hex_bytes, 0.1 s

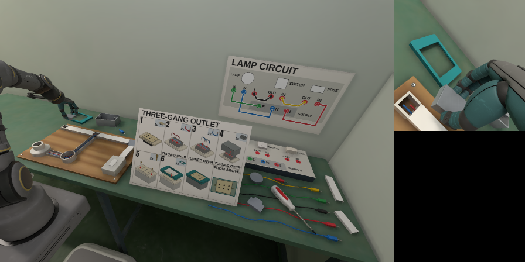R -605 510 780, -2 100 -10, 17 10 98, 28, tips 13 19 104, 17 58 105, 3 60 105. Base. Camera 600, 5 58 81, 100 -8 0

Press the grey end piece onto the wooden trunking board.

8397DA80180C809849D81800800800800800800800800800800800800
